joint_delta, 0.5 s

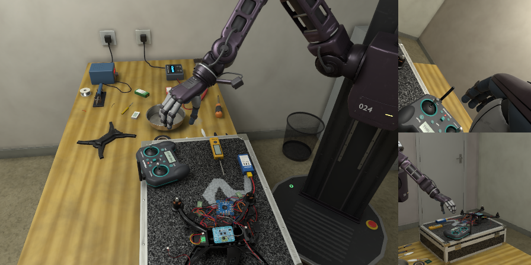R joints -21 147 -15 107 28 -11 127, 531 -396 909, 26 -7 -96, 92 -28 27, 59, tips 13 5 105, 18 76 105, 3 77 105, -10 78 102, -24 78 91. Torso joints 478. Camera 988 -28 1345, -65 -44 -62, -58 81 3

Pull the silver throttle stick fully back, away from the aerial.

R347498658358810428228505t500496500i500501500m500501500r500500500l500501500
